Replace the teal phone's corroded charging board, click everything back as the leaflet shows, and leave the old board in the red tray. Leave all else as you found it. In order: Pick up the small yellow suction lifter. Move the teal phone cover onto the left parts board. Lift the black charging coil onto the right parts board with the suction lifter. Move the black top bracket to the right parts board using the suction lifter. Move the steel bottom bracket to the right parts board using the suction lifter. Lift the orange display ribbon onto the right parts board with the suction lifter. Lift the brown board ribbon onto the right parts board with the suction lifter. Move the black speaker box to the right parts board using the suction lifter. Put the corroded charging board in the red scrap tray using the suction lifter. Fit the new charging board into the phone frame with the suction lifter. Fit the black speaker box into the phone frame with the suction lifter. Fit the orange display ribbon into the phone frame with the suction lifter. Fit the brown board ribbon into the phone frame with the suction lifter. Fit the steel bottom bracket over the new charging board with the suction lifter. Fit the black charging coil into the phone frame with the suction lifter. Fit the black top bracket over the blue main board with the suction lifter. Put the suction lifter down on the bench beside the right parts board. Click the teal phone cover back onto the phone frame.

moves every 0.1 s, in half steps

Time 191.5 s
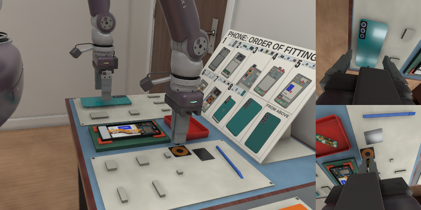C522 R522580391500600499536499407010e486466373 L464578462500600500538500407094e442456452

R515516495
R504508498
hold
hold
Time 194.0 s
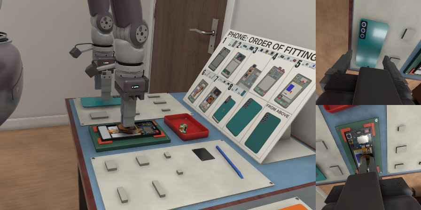C522 R489578405500600500537500407010e469456384 L464578462500600500538500407094e442456452

R494510501
hold
hold
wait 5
R496502497500502500500
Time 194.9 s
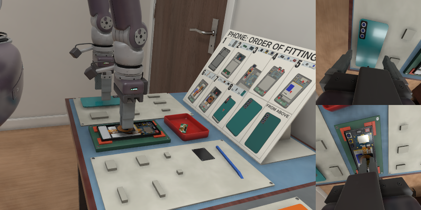C522 R489579405500600500537500407010e469457385 L464578462500600500538500407094e442456452

R496506497
R498508496
R499506498
R499504498
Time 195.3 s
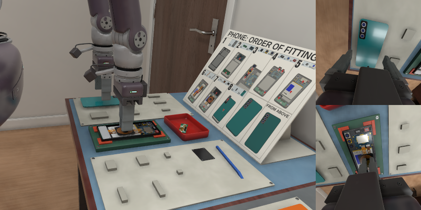C522 R488580405500600500536500407010e470459386 L464578462500600500538500407094e442456452

R497504499499500498500
R496504500487500496500
R496502500473500491500
R496502502470500489500
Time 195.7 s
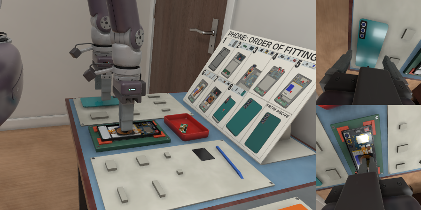C522 R488580405503599490535489407010e467460389 L464578462500600500538500407094e442456452

R495502503471500488500
R496504500480500492500
R497504499
hold
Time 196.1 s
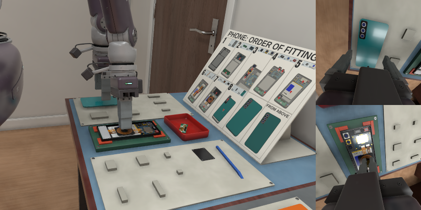C522 R488580406509597476534474410010e464463394 L464578462500600500538500407094e442456452

hold
R499506498
R498508496
R498508496
hold
